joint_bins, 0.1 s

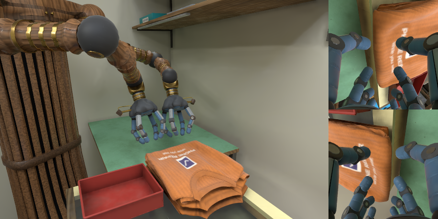R joints -8 91 -115 111 66 -91 23, 485 148 998, 43 -21 -88, -13 95 -28, 70, tips 0 -45 179, 44 0 179, 0 45 179, -45 0 178. L joints 80 77 -110 130 61 -56 -115, 569 264 996, 34 -33 -88, 94 21 29, 70, tips 0 45 179, 44 0 179, 0 -45 179, -44 0 179. Torso joints 451. Base. Camera 970 -569 1377, -48 83 -28, 87 49 -3

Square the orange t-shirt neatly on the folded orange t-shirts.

122 127 125 126 127 122 132 92 128 128 128 128 128 128 128 128 128 128 128 128 136 125 124 130 123 136 124 91 128 128 128 128 128 128 128 128 128 128 128 128 128 128 128 128
